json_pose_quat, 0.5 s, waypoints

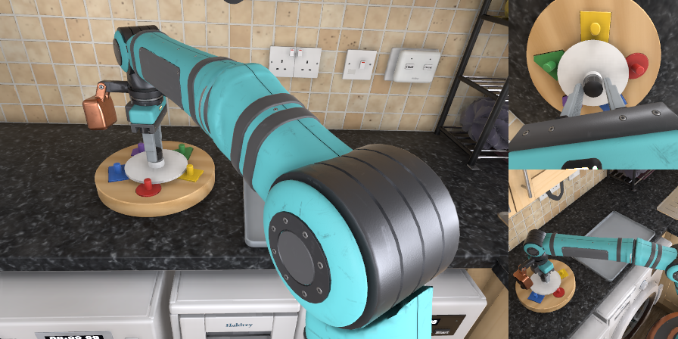R 725 365 84, 1 0 -100, -100 8 -1, 38. Camera 49 201 476, 83 -8 -55, -7 -100 5
{"arm": {"position": [0.725, 0.365, 0.084], "rotation": [0.002, -0.677, 0.736, -0.003], "gripper": 0.038}}

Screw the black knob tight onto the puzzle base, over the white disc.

{"arm": {"position": [0.725, 0.365, 0.083], "rotation": [0.001, -0.975, 0.223, -0.001]}}
